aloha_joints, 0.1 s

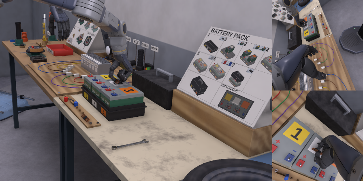R joints 28 74 -107 64 75 -61 44, 540 -158 105, -46 2 -89, 89 -3 -46, 0, tips 18 38 106, 19 54 106, 6 45 64, -10 41 58, -22 41 52. L joints 68 68 -80 99 85 -88 -47, 420 270 251, -7 25 -97, -25 93 26, 85, tips 15 3 124, 21 -97 125, 4 -97 125, -12 -98 122, -27 -94 107. Torso joints 684. Base. Camera -91 -1344 534, 50 80 -32, 86 -51 6
[1.186, 1.182, -1.390, 1.725, 1.488, -1.535, -0.824, 0.88, 0.015, 0.003, 0.124, 0.021, -0.097, 0.125, 0.004, -0.097, 0.125, -0.012, -0.098, 0.122, -0.027, -0.094, 0.107, 0.494, 1.297, -1.859, 1.108, 1.317, -1.072, 0.768, 0.00, 0.018, 0.038, 0.106, 0.019, 0.054, 0.106, 0.006, 0.045, 0.064, -0.010, 0.041, 0.058, -0.022, 0.041, 0.052, 0.684, 0.000, 0.000, 0.000]

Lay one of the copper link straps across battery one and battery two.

[1.185, 1.183, -1.389, 1.724, 1.489, -1.535, -0.824, 0.89, 0.015, 0.003, 0.124, 0.021, -0.097, 0.125, 0.004, -0.097, 0.125, -0.012, -0.098, 0.122, -0.028, -0.097, 0.106, 0.491, 1.291, -1.861, 1.099, 1.322, -1.073, 0.759, 0.01, 0.018, 0.035, 0.106, 0.019, 0.060, 0.107, 0.006, 0.044, 0.065, -0.010, 0.041, 0.058, -0.021, 0.041, 0.052, 0.684, 0.000, 0.000, 0.000]
